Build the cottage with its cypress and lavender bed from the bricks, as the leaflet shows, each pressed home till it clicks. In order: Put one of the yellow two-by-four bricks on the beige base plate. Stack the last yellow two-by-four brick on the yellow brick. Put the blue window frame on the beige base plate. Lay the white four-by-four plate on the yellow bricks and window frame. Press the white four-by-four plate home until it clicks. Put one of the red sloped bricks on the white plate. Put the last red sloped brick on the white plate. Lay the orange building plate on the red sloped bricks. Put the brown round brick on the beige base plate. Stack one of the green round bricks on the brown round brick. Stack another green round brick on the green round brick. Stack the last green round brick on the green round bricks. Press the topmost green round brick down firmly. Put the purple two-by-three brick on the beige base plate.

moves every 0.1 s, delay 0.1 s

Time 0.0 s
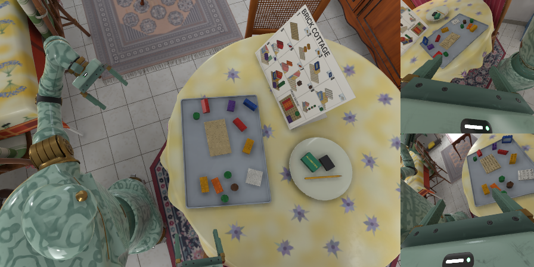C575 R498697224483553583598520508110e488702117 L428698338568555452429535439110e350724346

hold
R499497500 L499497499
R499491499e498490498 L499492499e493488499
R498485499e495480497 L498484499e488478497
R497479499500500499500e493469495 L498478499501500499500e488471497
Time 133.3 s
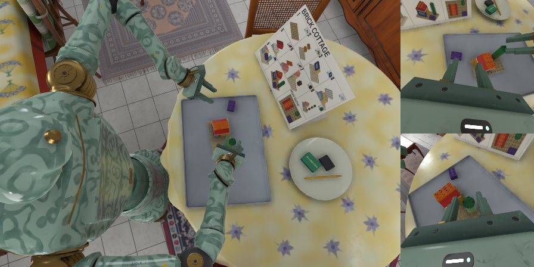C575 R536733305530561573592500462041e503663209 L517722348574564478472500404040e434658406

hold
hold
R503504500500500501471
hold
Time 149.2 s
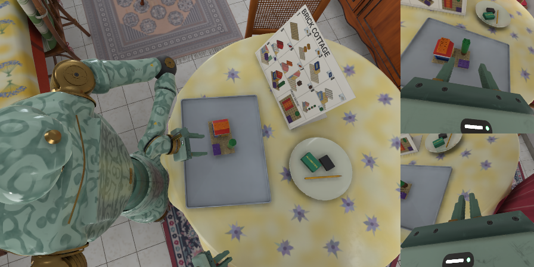C575 R526722202570564531540500408012e451659135 L507721298579561511514500401056e475695364

hold
hold
hold
hold
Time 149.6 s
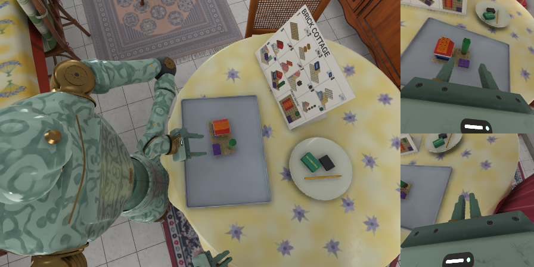C575 R526722202570564531540500408012e451659135 L507721298579560511515500401056e474696364

hold
hold
hold
hold
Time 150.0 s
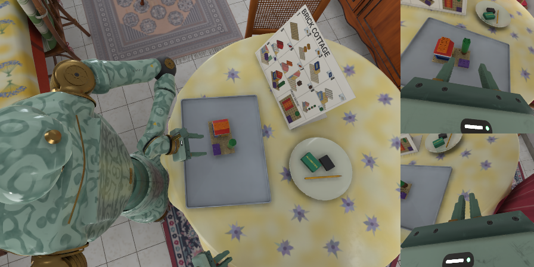C575 R526722202570564531540500408012e451659135 L507721298579560511515500401056e474696364

done
